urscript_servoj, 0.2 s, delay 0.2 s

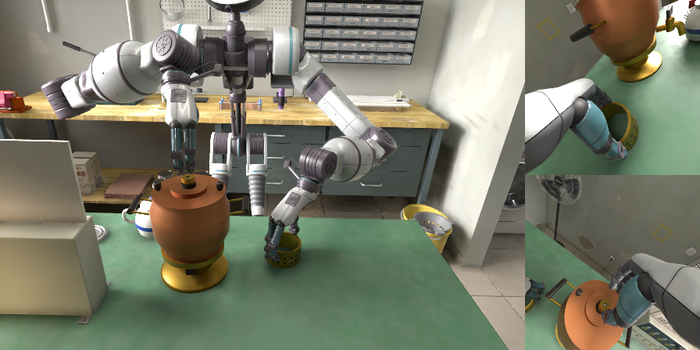R joints 99 38 -63 109 54 -91 56, 749 -79 1152, 0 0 -100, 100 9 0, 48, tips 21 23 153, 30 92 155, 6 91 154. L joints 56 45 -41 109 54 -66 6, 691 162 868, -2 -2 -100, -79 62 0, 93, tips 21 -2 154, 29 -117 157, 6 -114 155. Torso joints 485. Base. Camera 1518 78 1482, -90 2 -43, 1 100 2
servoj([1.7341, 0.6656, -1.1034, 1.9080, 0.9400, -1.5951, 0.9829]) # right
rq_move(153) # right
set_thumb([0.021, 0.023, 0.153]) # right
set_index([0.030, 0.092, 0.155]) # right
set_middle([0.006, 0.091, 0.154]) # right
servoj([0.9850, 0.7811, -0.7211, 1.8962, 0.9399, -1.1540, 0.1070]) # left
rq_move(56) # left
set_thumb([0.021, -0.002, 0.154]) # left
set_index([0.029, -0.117, 0.157]) # left
set_middle([0.006, -0.114, 0.155]) # left
set_torso([0.485])
set_base([0.000, 0.000, 0.0000])

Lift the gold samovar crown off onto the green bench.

rq_move(159) # right
set_thumb([0.022, 0.025, 0.153]) # right
set_index([0.029, 0.090, 0.155]) # right
servoj([0.9839, 0.7819, -0.7209, 1.8939, 0.9412, -1.1518, 0.1045]) # left
rq_move(81) # left
set_thumb([0.020, -0.006, 0.155]) # left
set_index([0.029, -0.114, 0.157]) # left
set_middle([0.006, -0.112, 0.155]) # left
set_base([0.000, 0.000, 0.0003])
